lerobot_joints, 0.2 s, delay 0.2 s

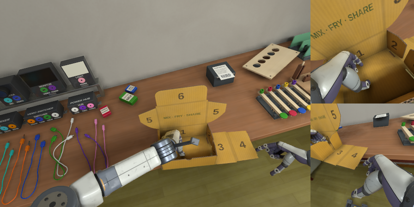R joints 66 72 -98 121 47 -12 82, 455 -149 -9, -7 73 -68, 99 10 0, 60, tips 15 -4 125, 15 98 125, 6 44 74, -10 40 66, -22 39 60. L joints 93 56 -110 114 50 -45 82, 552 172 17, 0 -28 -96, -100 2 -1, 31, tips 16 -16 124, 16 -80 126, 6 -44 73, -10 -41 65, -21 -40 58. Torso joints 590. Base. Camera 161 218 736, 68 5 -73, -8 -99 -14
{"right_j1.pos": 66.4, "right_j2.pos": 71.8, "right_j3.pos": -98.4, "right_j4.pos": 121.4, "right_j5.pos": 47.1, "right_j6.pos": -11.9, "right_j7.pos": 82.2, "right_grip.pos": 62, "right_thumb_x.pos": 15.2, "right_thumb_y.pos": -4.0, "right_thumb_z.pos": 124.6, "right_index_x.pos": 14.9, "right_index_y.pos": 97.8, "right_index_z.pos": 125.3, "right_middle_x.pos": 6.1, "right_middle_y.pos": 43.6, "right_middle_z.pos": 74.4, "right_ring_x.pos": -9.7, "right_ring_y.pos": 40.2, "right_ring_z.pos": 66.0, "right_little_x.pos": -21.5, "right_little_y.pos": 39.2, "right_little_z.pos": 59.9, "left_j1.pos": 93.1, "left_j2.pos": 55.6, "left_j3.pos": -110.4, "left_j4.pos": 114.4, "left_j5.pos": 50.0, "left_j6.pos": -44.9, "left_j7.pos": 81.8, "left_grip.pos": 32, "left_thumb_x.pos": 16.1, "left_thumb_y.pos": -16.0, "left_thumb_z.pos": 123.7, "left_index_x.pos": 15.5, "left_index_y.pos": -79.6, "left_index_z.pos": 125.5, "left_middle_x.pos": 6.2, "left_middle_y.pos": -43.5, "left_middle_z.pos": 72.9, "left_ring_x.pos": -9.7, "left_ring_y.pos": -40.6, "left_ring_z.pos": 64.6, "left_little_x.pos": -21.4, "left_little_y.pos": -39.5, "left_little_z.pos": 58.5, "t1.pos": 589.6, "forward.pos": 0.0, "left.pos": 0.0, "turn_left.pos": 0.0}

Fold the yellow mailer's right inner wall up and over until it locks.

{"right_j1.pos": 59.6, "right_j2.pos": 67.3, "right_j3.pos": -90.8, "right_j4.pos": 121.7, "right_j5.pos": 39.0, "right_j6.pos": -17.1, "right_j7.pos": 89.4, "right_grip.pos": 62, "right_thumb_x.pos": 15.0, "right_thumb_y.pos": -3.9, "right_thumb_z.pos": 124.7, "right_index_x.pos": 15.4, "right_index_y.pos": 98.5, "right_index_z.pos": 124.9, "right_middle_x.pos": 6.1, "right_middle_y.pos": 43.6, "right_middle_z.pos": 74.4, "right_ring_x.pos": -9.8, "right_ring_y.pos": 40.2, "right_ring_z.pos": 66.1, "right_little_x.pos": -21.4, "right_little_y.pos": 39.2, "right_little_z.pos": 60.0, "left_j1.pos": 92.1, "left_j2.pos": 55.1, "left_j3.pos": -111.0, "left_j4.pos": 113.6, "left_j5.pos": 49.9, "left_j6.pos": -44.4, "left_j7.pos": 81.9, "left_grip.pos": 33, "left_thumb_x.pos": 15.2, "left_thumb_y.pos": -14.1, "left_thumb_z.pos": 124.0, "left_index_x.pos": 15.5, "left_index_y.pos": -78.7, "left_index_z.pos": 125.8, "left_middle_x.pos": 6.2, "left_middle_y.pos": -43.5, "left_middle_z.pos": 73.1, "left_ring_x.pos": -9.7, "left_ring_y.pos": -40.6, "left_ring_z.pos": 64.5, "left_little_x.pos": -21.2, "left_little_y.pos": -39.5, "left_little_z.pos": 58.5, "t1.pos": 589.1, "forward.pos": 0.1, "left.pos": 0.0, "turn_left.pos": 0.0}
